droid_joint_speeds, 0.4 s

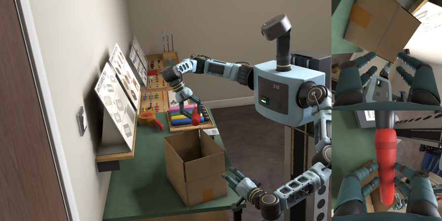R joints 110 61 -99 101 -52 97 74, 406 -220 1054, -30 34 -89, -78 44 43, 30, tips 19 -24 130, 19 22 131, -19 22 131, -19 -24 130. L joints 38 43 -35 57 143 -92 112, 517 216 954, -2 -100 0, 50 -1 87, 44, tips 18 30 131, 19 -30 131, -19 -30 131, -19 30 131. Torso joints 675. Base. Camera 1245 1256 1756, -39 -84 -37, -88 46 -11

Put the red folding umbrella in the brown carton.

[-0.06, -0.91, 0.11, -0.73, 0.00, 0.08, -0.23, 0.86, 0.000, 0.000, 0.000, 0.000, 0.000, 0.000, 0.000, 0.000, 0.000, 0.000, 0.000, 0.000, -0.01, 0.00, 0.00, 0.01, 0.00, 0.00, 0.00, 0.61, 0.000, 0.000, 0.000, 0.000, 0.000, 0.000, 0.000, 0.000, 0.000, 0.000, 0.000, 0.000, 0.000, 0.000, 0.000, 0.000]
